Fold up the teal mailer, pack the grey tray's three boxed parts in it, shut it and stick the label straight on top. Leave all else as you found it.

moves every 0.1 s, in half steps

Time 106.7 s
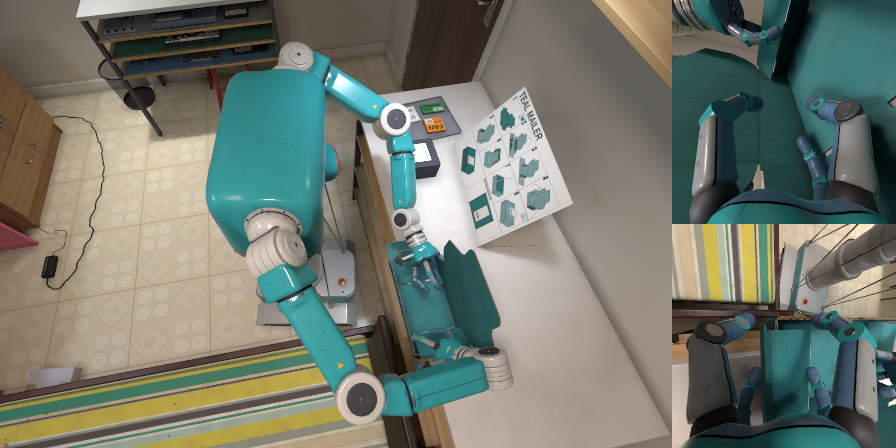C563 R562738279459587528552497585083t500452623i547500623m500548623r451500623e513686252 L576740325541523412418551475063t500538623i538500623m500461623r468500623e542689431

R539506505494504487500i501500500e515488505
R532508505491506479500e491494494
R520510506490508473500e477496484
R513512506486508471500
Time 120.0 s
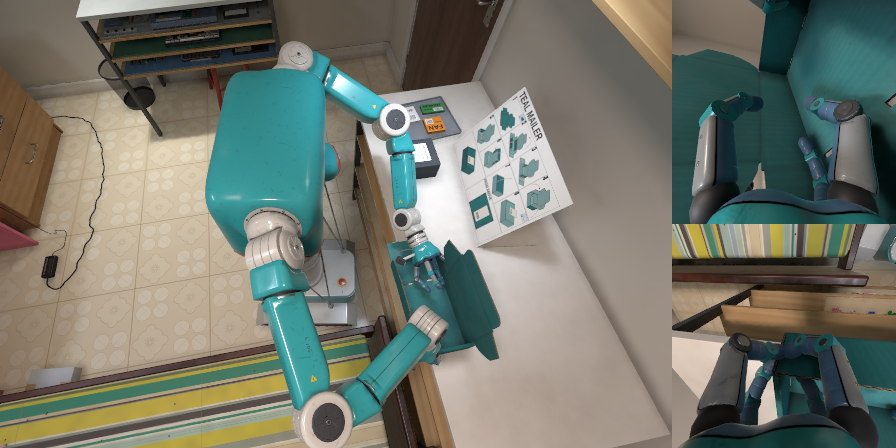C563 R557742275511598482557508582005t500493613i508500613m500512613r485500618e496674241 L577740325541522412418552475063t500538623i538500623m500462623r466500623e542689431

R508508497519500507500 L502528511494500506500
R508508497523500506500 L502514513494500509500e500508512
R508508497526500507500i485500490 L501500523492498513500r467500494e510490520
R503508498526500507500m500481489 L495490544490496514500m500502500e519484540
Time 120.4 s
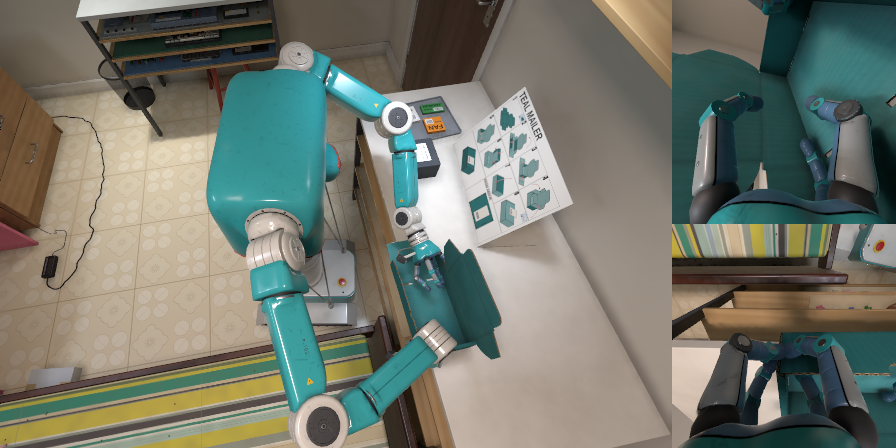C563 R558742275508600497557498582005t500493613i508500614m500512614r485500618e494672240 L577740325541523411417549474062t500538623i538500623m500462623r463500623e544687432

R499508496523500506500 L490484561491494515500e524474556
R498508497515500505500i486500489m500481488 L485484576491496515500r478500496e526466562
Rm500480487 L482484579493498514500r486500498
L486490552r494500500
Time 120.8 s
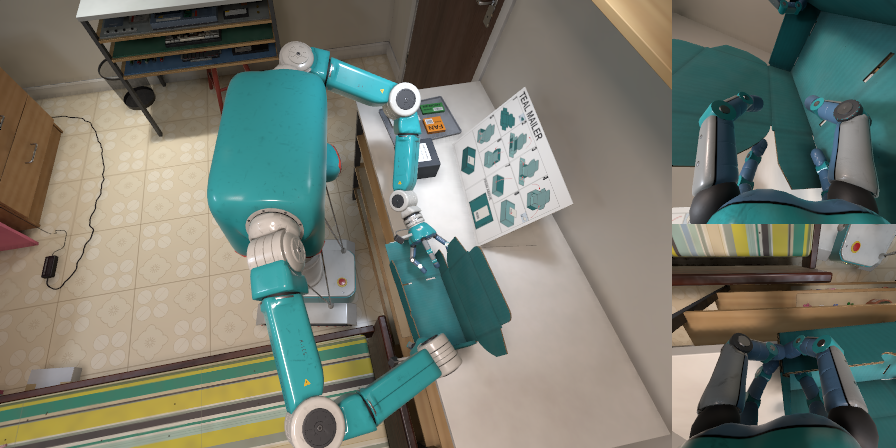C563 R558741275506599510557488581005t500494613i507500614m500512615r485500618e492671239 L575735338541521411413538469063t500538623i538500623m500462623r442500620e549679445

L496496519498498504500m500501500r501500502
Lm500499500r511500503
Lm500498500r520500503
Lr519500502
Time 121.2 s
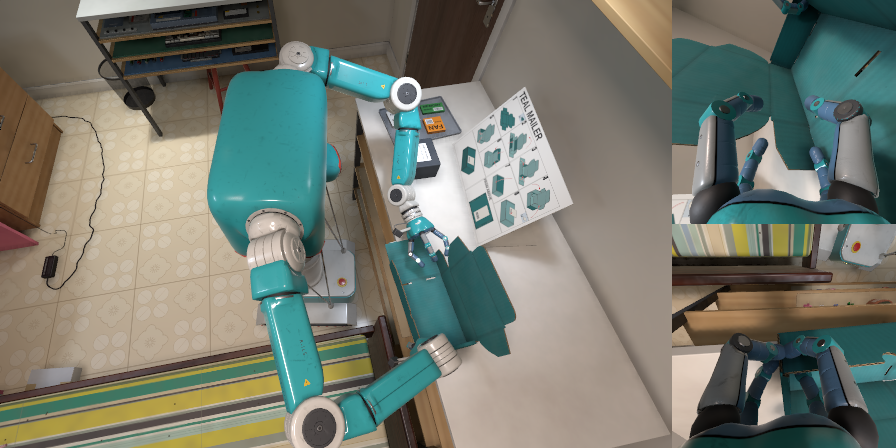C563 R558741275506599510557488581005t500494613i507500614m500512615r485500618e492671239 L573735343541521411412535468062t500538623i538500623m500463623r448500622e549679447

Lr514500501
L500500500
hold
L502500499
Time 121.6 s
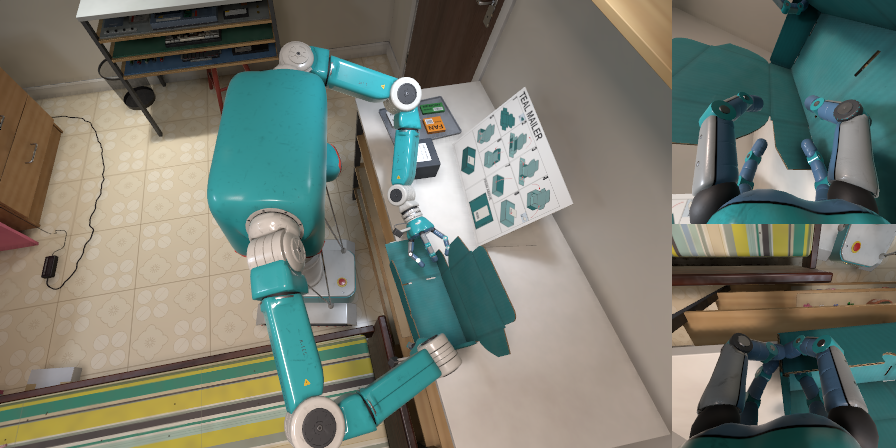C563 R558741275506599510557488581005t500494613i507500614m500512615r485500618e492671239 L573735343541521411412535468063t500538623i538500623m500462623r461500623e549679447

L502500499
L500500500
hold
L488496500501498504500t500495500i495500500m500505500r505500500
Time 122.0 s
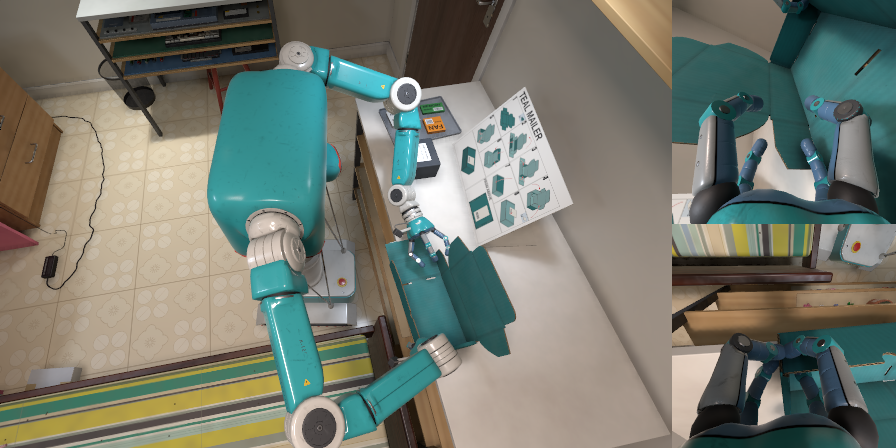C563 R558742275506599510557488581005t500494613i507500614m500512615r485500618e492671239 L573735343541521411412535468063t500538623i538500623m500462623r461500623e549679447

R497506499 L466490499502494513500
R497506502 L454486499500492519500t500495500m500505500r505500500e507464481
R494506506 L460484500501490523500t500494500i495500500m500505500r506500500e507456478
R493506512 L471482500500488526500t500495500m500505500r506500500e505470490
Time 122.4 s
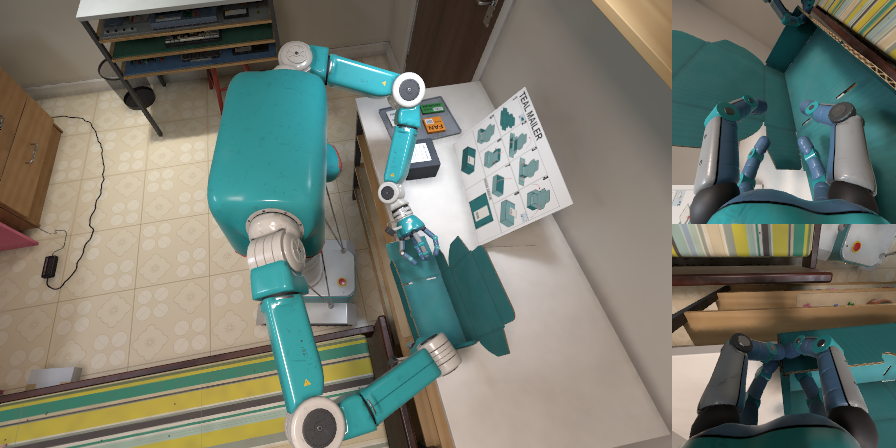C563 R558742275506599510557489581005t500494613i507500614m500512615r485500618e492671239 L565732343543528414410522462049t500531623i532500623m500468623r468500623e550673444

R491506520502502503500 L483480499500488526500t500495500i496500500m500505500r506500500e503484501
R490504528 L492478498500490526500t500495500i496500500m500505500r506500500
R488504536 L495476496501490528500t500495500i496500500m500505500r506500500
R486504545 L498478497501488528500t500495500i496500500m500505500r506500500
